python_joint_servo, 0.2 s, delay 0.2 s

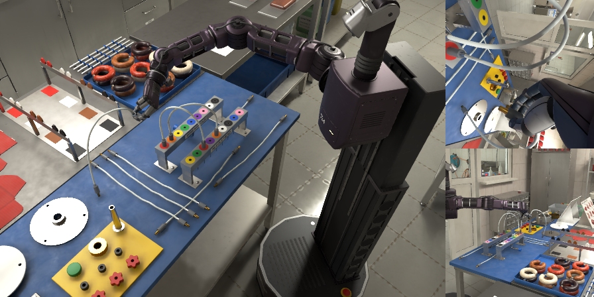R joints 99 47 -112 62 -14 42 34, 674 -222 247, 82 17 -55, -21 98 0, 11, tips 11 27 105, 20 50 105, 5 52 105, -8 36 47, -18 35 43. Torso joints 747. Base. Camera 640 741 1077, -17 -66 -73, -97 25 0
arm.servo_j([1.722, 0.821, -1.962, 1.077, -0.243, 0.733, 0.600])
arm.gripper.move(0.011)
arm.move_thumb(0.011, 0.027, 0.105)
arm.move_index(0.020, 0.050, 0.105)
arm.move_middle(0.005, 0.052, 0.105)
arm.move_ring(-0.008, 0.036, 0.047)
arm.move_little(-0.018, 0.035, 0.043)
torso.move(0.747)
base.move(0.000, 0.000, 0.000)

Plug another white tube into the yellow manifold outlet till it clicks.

arm.servo_j([1.445, 0.997, -1.737, 1.052, -0.115, 0.970, 0.118])
arm.gripper.move(0.000)
arm.move_thumb(0.014, 0.044, 0.099)
arm.move_index(0.018, 0.040, 0.102)
arm.move_middle(0.005, 0.045, 0.102)
